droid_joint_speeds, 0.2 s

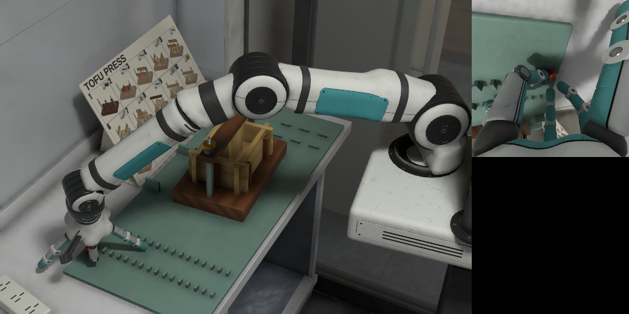R joints -27 70 58 -28 52 98, 730 237 798, 22 -30 -93, 54 -75 37, 24, tips 0 -20 146, 113 -36 129, 12 16 147, -12 17 146, -111 -36 131. Torso joints 701. Base. Camera 10 1234 1960, 28 -74 -61, -94 -35 0

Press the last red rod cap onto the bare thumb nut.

[0.01, 0.01, -0.04, 0.01, 0.02, -0.02, 0.84, 0.000, 0.000, 0.000, 0.000, 0.000, 0.000, 0.000, 0.000, 0.000, 0.000, 0.000, 0.000, 0.000, 0.000, 0.000, 0.000, 0.000, 0.000, 0.00]
